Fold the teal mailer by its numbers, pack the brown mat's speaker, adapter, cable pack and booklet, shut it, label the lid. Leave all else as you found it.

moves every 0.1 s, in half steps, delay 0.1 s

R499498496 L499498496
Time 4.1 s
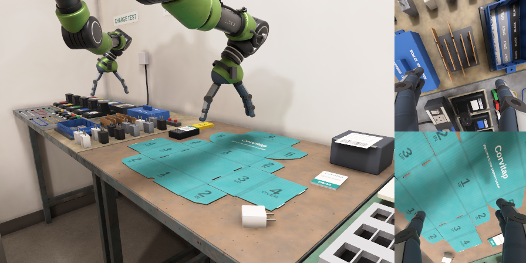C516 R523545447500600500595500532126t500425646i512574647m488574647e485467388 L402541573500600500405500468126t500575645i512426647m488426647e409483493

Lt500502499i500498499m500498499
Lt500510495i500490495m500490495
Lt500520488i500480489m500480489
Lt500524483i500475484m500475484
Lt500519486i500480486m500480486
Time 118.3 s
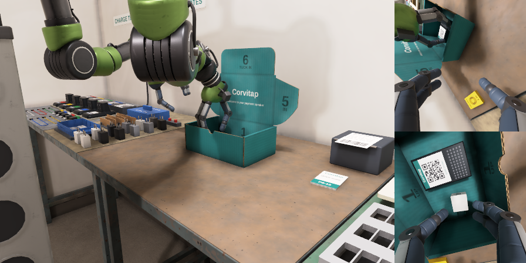C516 R515554470492600504408494460051t500465646i512534647m488534647e488502376 L484543509566571474434571526070t500544646i512457647m488457647e417505444

R554430427513584541500 L522500529506506508500
R568460407514586544500 L544502559514514517500
R577482394514588544500 L561502584526528533500
R580492391514588544500 L571502596536538546500
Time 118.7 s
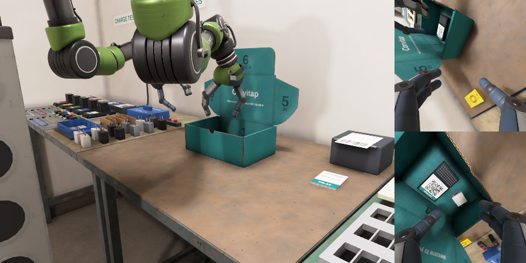C516 R524545458475595520404474503069t500456646i512542647m488543646e491504368 L488544516559577474431564534070t500544646i512457647m488457647e423503452

R580496388514588544500 L575500600545546557500t500495500i500504500m500504500
R579498387514586544500 L577500599548550563500t500498500i500502500m500502500
R577498385515586542500 L575506598549552564500t500494499i500505500m500505500
R579498387515586542500 L571516591548550563500t500501500i500499500m500500499
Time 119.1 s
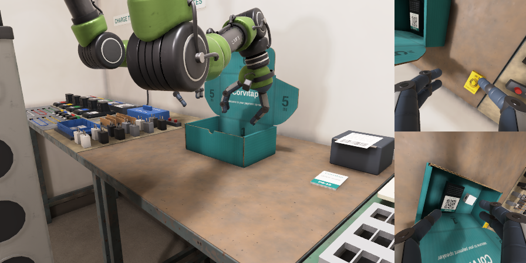C516 R535545444468587538420454537069t500456646i512542647m488543646e490505358 L498545530531593481428536560065t500541646i512459647m488459647e440495466

R584498392515588542500 L554546568541542550500i500499500m500499500
R590496401515586542500 L535572542529530536500
R599496415512574537500 L517566519t500501500
R608494429508558530500 L506544506510508510500
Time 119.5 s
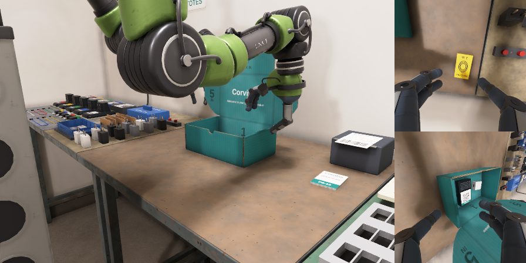C516 R548544428472575560457435562069t500456646i512543647m488543646e489505354 L506553541502600497438504579066t500542646i512459647m488459647e452488471

R615492438505538518500
R614494446
R583494460
R548496476
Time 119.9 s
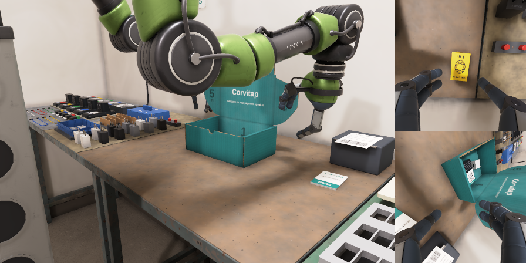C516 R566543419478571567477429567069t500456646i512543647m488543646e498504357 L506557542500600500440500580066t500542646i512459647m488459647e453488471

hold
hold
hold
R500498500 L497498500
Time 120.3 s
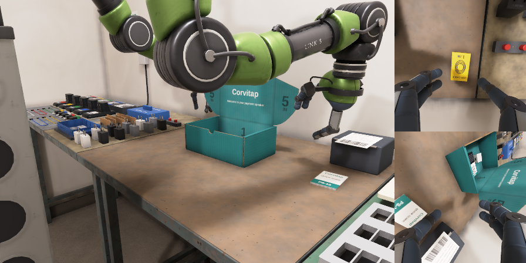C516 R570543417478571567478429567069t500456646i512543647m488543646e499504357 L506557542500600500440500580066t500542646i512459647m488459647e453488470

hold
hold
hold
L497496500
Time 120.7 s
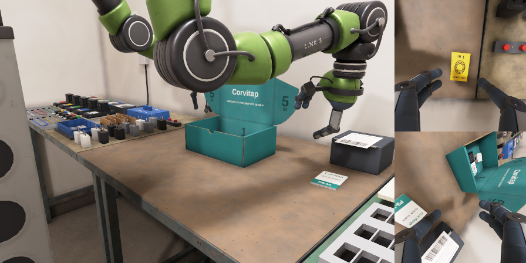C516 R570543417478571567478429567069t500456646i512543647m488543646e500504357 L506557542500600500440500580066t500542646i512459647m488459647e453488471

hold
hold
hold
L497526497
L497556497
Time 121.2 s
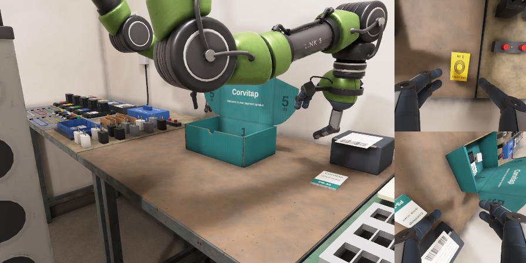C516 R570543417478571567478429567069t500456646i512543647m488543646e500504357 L506556542500600500440500580066t500542646i512459647m488459647e453488471

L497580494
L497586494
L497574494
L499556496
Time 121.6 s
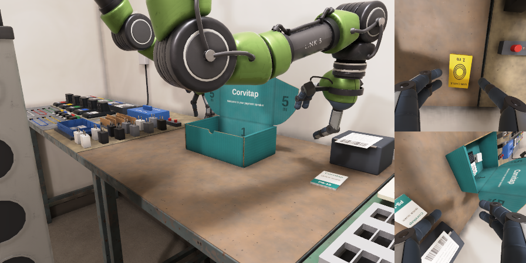C516 R570543417478571567478429567069t500456646i512543647m488543646e500504357 L506569542499600500440500580066t500542646i512459647m488459647e456485473

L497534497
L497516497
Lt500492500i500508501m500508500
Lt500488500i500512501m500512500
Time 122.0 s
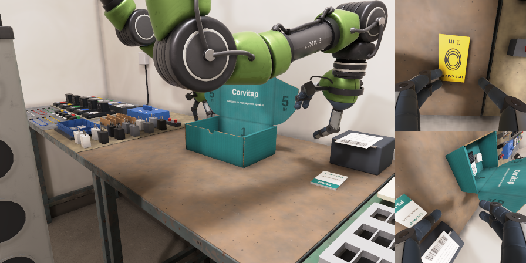C516 R570543417478571567478429567069t500456646i512543647m488543646e500504357 L506572541501600500440501580064t500541646i512460645m488460646e457483475

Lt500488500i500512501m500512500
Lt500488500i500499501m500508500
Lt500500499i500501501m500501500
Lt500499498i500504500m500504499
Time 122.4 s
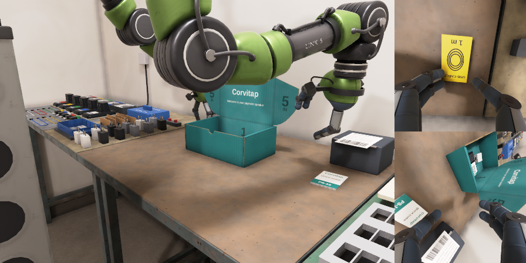C516 R570543416478571567478429567069t500456646i512543647m488543646e500504357 L507572541501600499440502580047t500528646i512463646m488464647e457483475

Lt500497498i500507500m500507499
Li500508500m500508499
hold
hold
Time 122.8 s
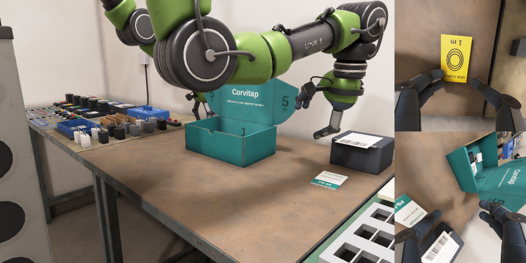C516 R570543417478571567478429567069t500456646i512543647m488543646e500504357 L507572541501600499440502580046t500526644i512463645m488463646e457483475

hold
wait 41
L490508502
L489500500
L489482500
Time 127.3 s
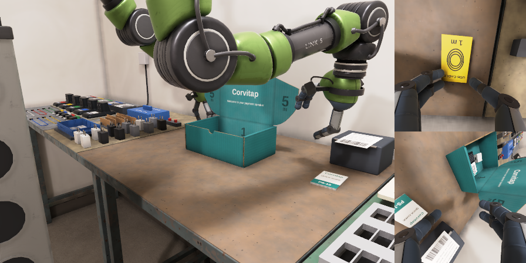C516 R570543417478571567478429567069t500456646i512543647m488543646e500504357 L507572541501600499440502580044t500525644i512464645m488464646e457483474

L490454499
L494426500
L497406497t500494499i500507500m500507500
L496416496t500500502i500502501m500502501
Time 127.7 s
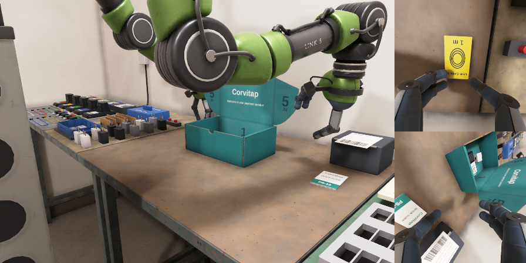C516 R570543417478571567478429567069t500456646i512543647m488543646e500504357 L506566542500600500440500580038t500525644i512470646m488470646e453487471

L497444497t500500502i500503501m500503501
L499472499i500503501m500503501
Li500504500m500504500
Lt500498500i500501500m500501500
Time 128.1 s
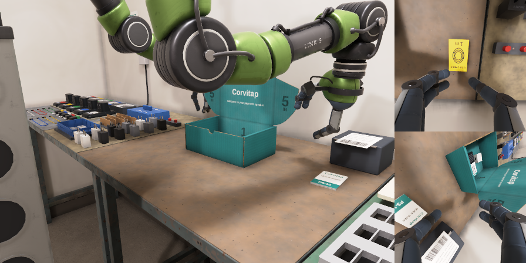C516 R570543417478571567478429567069t500456646i512543647m488543646e500504357 L506557541500600500440500580033t500524646i512474647m488474647e452488470

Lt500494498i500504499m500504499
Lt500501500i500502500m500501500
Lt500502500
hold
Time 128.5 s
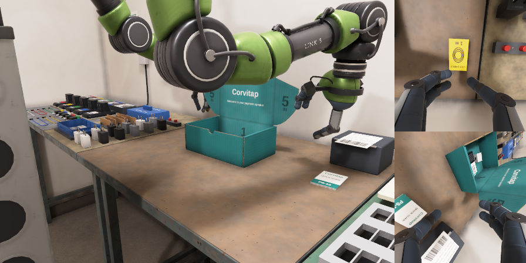C516 R570543417478571567478429567069t500456646i512543647m488543646e500504357 L506557541500600500440500580027t500522645i512477646m488477646e452488470

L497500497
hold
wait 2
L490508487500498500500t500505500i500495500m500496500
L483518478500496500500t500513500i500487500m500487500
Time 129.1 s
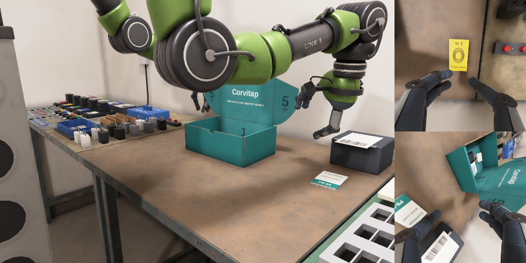C516 R570543417478571567478429567069t500456646i512543647m488543646e500504357 L506557541500600500440500580030t500524645i512477646m488476646e452489470

L480530472500494500500t500517500i500482500m500483500
L480536472t500514500i500486500
L484542479500494500500
L490548485
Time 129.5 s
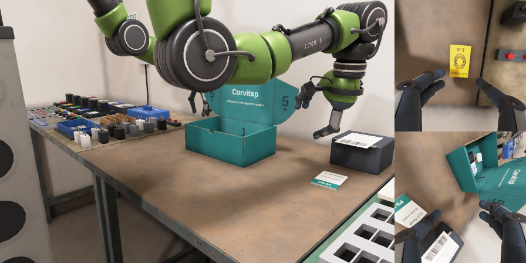C516 R570543417478571567478429567069t500456646i512543647m488543646e500504357 L503561537500600500438500578062t500540645i512461647m488461647e450491467

L494550492
L497550497
L497546497
L497540497
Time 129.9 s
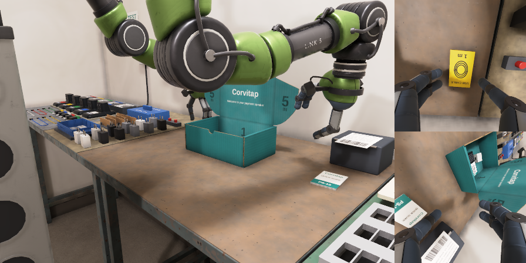C516 R570543417478571567478429567069t500456646i512543647m488543646e500504357 L502569536499600500437500577065t500542645i512460646m488459646e451490468

L497528497
hold
hold
hold
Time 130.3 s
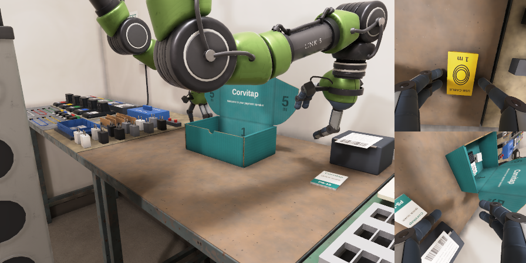C516 R570543417478571567478429567069t500456646i512543647m488543646e500504357 L502574536499600500437500577065t500542645i512460646m488459646e452489469

hold
Lt500496500i500504500m500504500
Lt500488500i500512500m500512500
Lt500488500i500512500m500512500
Lt500488500i500512500m500512500
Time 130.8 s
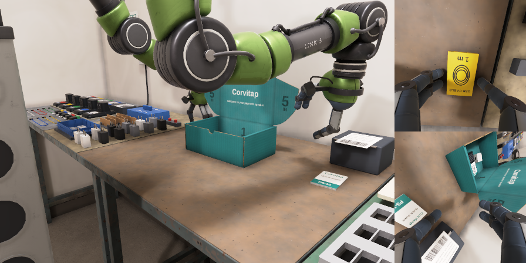C516 R570543417478571567478429567069t500456646i512543647m488543646e500504357 L502574536500600500437500577049t500534645i512468647m488468647e452489469

Lt500499500i500501500m500501500
Lt500496499i500502499m500502499
Lt500492498i500505499m500504499
Lt500490497i500507498m500506498
Lt500490498i500508499m500508499
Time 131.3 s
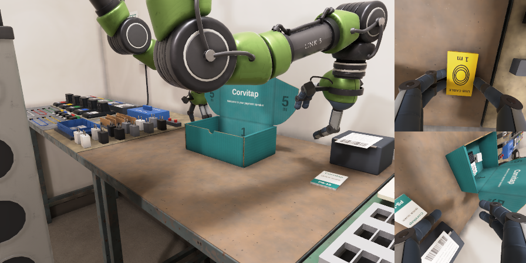C516 R570543417478571567478429567069t500456646i512543647m488543646e500504357 L502574536500600500437500577046t500531645i512469647m488469646e452489469

Li500509498m500509498
L499496499
L499490499
L499480499
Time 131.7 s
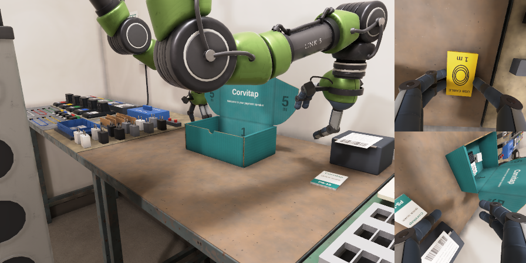C516 R570543417478571567478429567069t500456646i512543647m488543646e500504357 L502574536500600500437500577045t500531645i512469646m488469646e452489469

L497456500
L497432500
L497412500
L497410497
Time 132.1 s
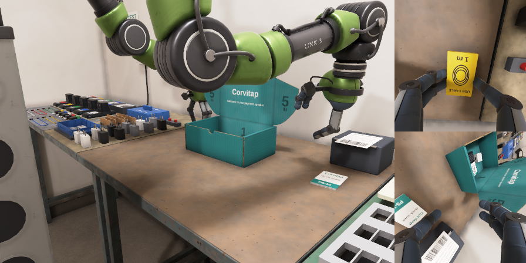C516 R570543417478571567478429567069t500456646i512543647m488543646e500504357 L502566536500600500437500577045t500531645i512469646m488469646e449491467

L499430499
hold
hold
hold
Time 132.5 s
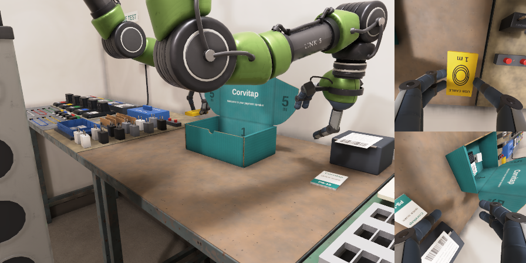C516 R570543417478571567478429567069t500456646i512543647m488543646e500504357 L502557536500600500437500577045t500531645i512469646m488469646e448492466

hold
hold
L491454486
L481418471
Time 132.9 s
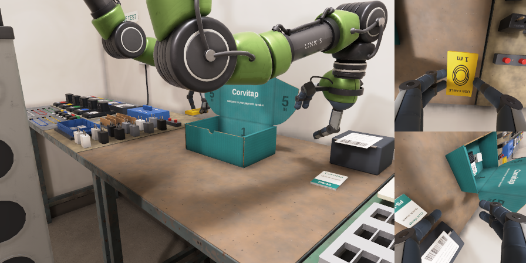C516 R570543417478571567478429567069t500456646i512543647m488543646e500504357 L502556536499600500437500577045t500531645i512469646m488469646e448492465

L462416436501498499500
L442444402
L426474376
L424490363497498500500
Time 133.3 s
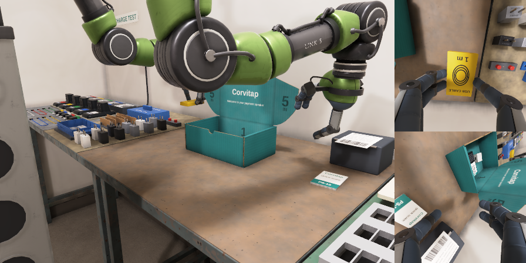C516 R570543417478571567478429567069t500456646i512543647m488543646e500504357 L495546524500600501436499577045t500531645i512469646m488469646e439499456

L445496358497496500500
L477498356
L527500362499496501500
L570500373500496500500
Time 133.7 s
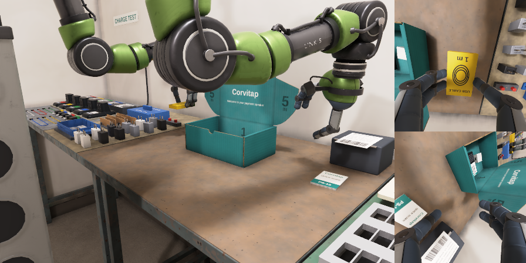C516 R570543417478571567478429567069t500456646i512543647m488543646e500504357 L490545502500600500435500576045t500531645i512469646m488469646e428503444

L597500379503496489500
L610500383507496479500
L610500383508498469500
L610500383505498466500
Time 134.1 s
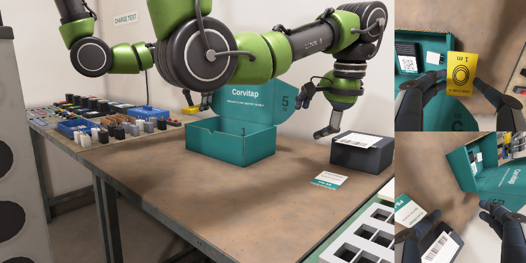C516 R570543417478571567478429567069t500456646i512543647m488543646e500504357 L506545484508600504433503574045t500531645i512469646m488469646e432503441

L610500386501498467500
L611504388498498476500
L606522396494498492500
L596546409492498509500
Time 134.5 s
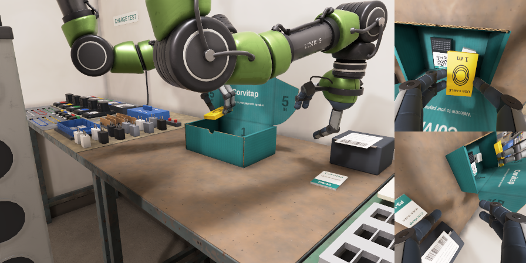C516 R570543417478571567478429567069t500456646i512543647m488543646e500504357 L525547465521598504433511574045t500531645i512469646m488469646e438502438

L570580436492498526500
L542606462492500540500
L515602484495500537500
L503580494496500524500
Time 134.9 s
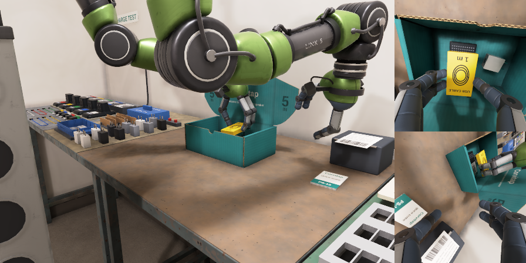C516 R570543417478571567478429567069t500456646i512543647m488543646e500504357 L532560459505600501432503573045t500531645i512469646m488469646e456495438

L496548499
L494524500t500491498i500507499m500507499
Lt500496500i500503500m500503500
Lt500501500i500499500m500499500
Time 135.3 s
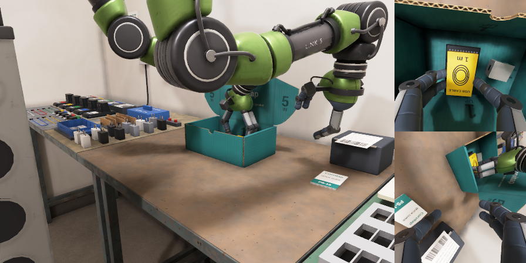C516 R570543417478571567478429567069t500456646i512543647m488543646e500504357 L532567459500600500431500573045t500531645i512469646m488469646e459492438

L497500500t500502500i500498500m500498500
Lt500503500i500497500m500497500
Lt500504500i500496500m500496500
Lt500506500i500494500m500494500
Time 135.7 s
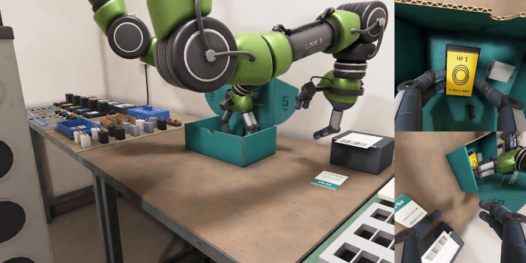C516 R570543417478571567478429567069t500456646i512543647m488543646e500504357 L532567459500600500432500573051t500535645i512466647m488466646e459492438

hold
hold
Lt500502500
hold
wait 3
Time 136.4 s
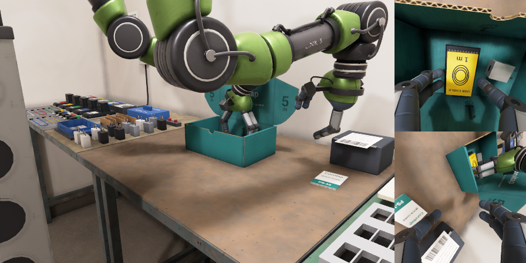C516 R570543417478571567478429567069t500456646i512543647m488543646e500504357 L532567459500600500432500573061t500540645i512461647m488461646e459492438

hold
L497498503
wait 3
L497452500500498486500
L493408502498496473500
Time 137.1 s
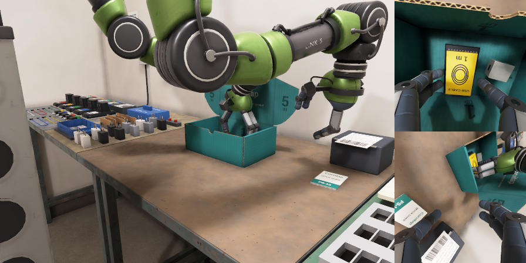C516 R570543417478571567478429567069t500456646i512543647m488543646e500504357 L532566459501600500431501573061t500540645i512461647m488461646e459493438

L476378516491488455500
R496498499 L454378536483480445500t500503500i500497500m500497500
R505500486493496496500 L426406565475474451500t500504500i500496500m500496500
R516502471483488489500 L404442591468474464500i500496500m500496500
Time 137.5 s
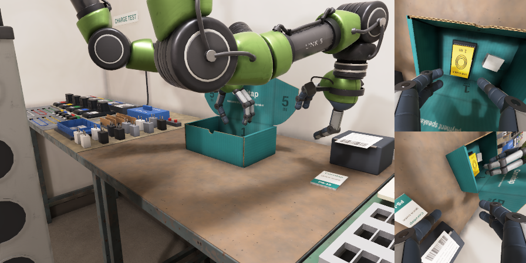C516 R570543416478571567477430567069t500456646i512543647m488543646e500504357 L528548463526596494429523566065t500542645i512460647m488460646e441501439

R528504460467478479500 L390470608464476474500
R532506456451466470500i500499500m500499500 L385486617461476477500
R532512456440460462500t500501500 L382492617463476470500
R529516458433456457500 L381494615465474464500
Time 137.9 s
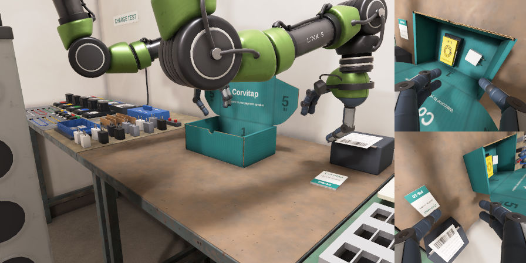C516 R575545410480586547459449576069t500456646i512542647m488542646e502503359 L512544480541589480426545549069t500544645i512457647m488457646e427504442

R522528466431454456500 L379496614468472458500
R512540476433456457500 L379494614469472457500
R505550486446462464500 L381494615480478466500
R503556494461474474500 L388494614
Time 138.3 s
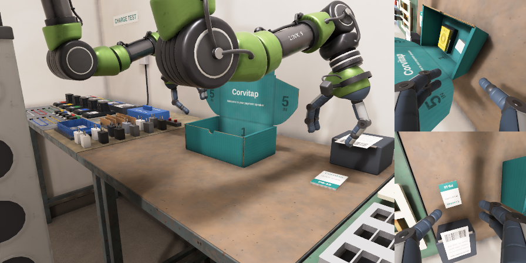C516 R578551404494599510434488574068t500457646i512542647m488542646e500503362 L494543498562573473433568530069t500544645i512457647m488457646e418505442

R501544499478484485500 L415496585
L450498549
R500512497 L478498520500498500500
R499504496499500499500
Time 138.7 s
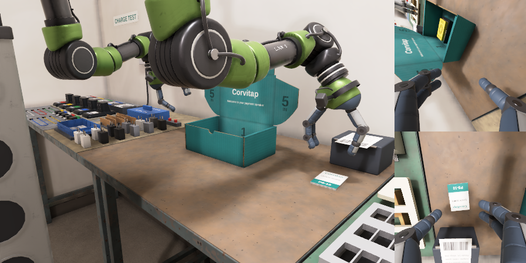C516 R579556404500600501428499570068t500457646i512542647m488542646e498504362 L484543509566571473435571527069t500544645i512457647m488457646e417505444

hold
hold
hold
hold
L500498497
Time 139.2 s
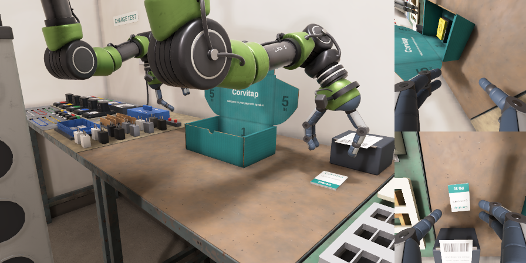C516 R578557404500600500429500570068t500457646i512542647m488542646e498504362 L483543509566571474434571526069t500544645i512457647m488457646e417505444

L501498496
hold
hold
hold
L499500499
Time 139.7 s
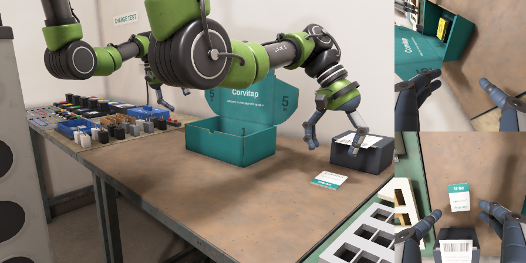C516 R579557404500600500429500570068t500457646i512542647m488542646e498504362 L484543509566571474434571526069t500544645i512457647m488457646e417505444

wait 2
R499526499500498500500
R500554497
R499580496
R500586494500498500500
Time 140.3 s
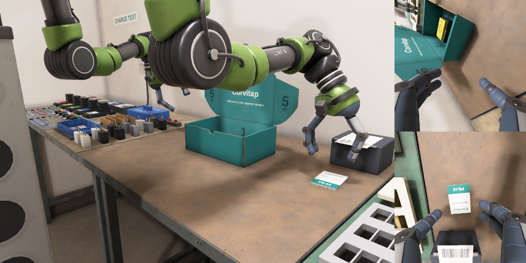C516 R579565404500600500428500569068t500457646i512542647m488542646e498504362 L484543509566571474434571526069t500544645i512457647m488457646e417505444

R499574496
R499556496
R499534499
hold
